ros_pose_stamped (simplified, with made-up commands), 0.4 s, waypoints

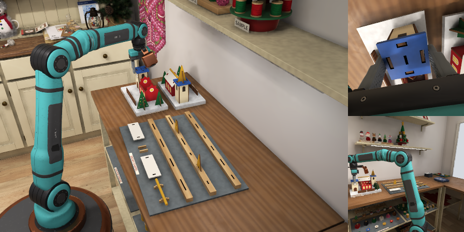R 735 234 134, 1 0 -100, 96 -28 1, 69. Base. Camera -140 -1181 893, 51 66 -54, 78 -62 -2
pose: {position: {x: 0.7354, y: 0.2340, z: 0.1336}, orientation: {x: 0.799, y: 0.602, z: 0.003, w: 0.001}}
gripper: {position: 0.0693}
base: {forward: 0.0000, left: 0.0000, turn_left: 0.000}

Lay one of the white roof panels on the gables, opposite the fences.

pose: {position: {x: 0.7351, y: 0.2342, z: 0.1337}, orientation: {x: 0.799, y: 0.602, z: 0.003, w: 0.001}}
gripper: {position: 0.0843}
base: {forward: -0.0002, left: -0.0001, turn_left: 0.000}
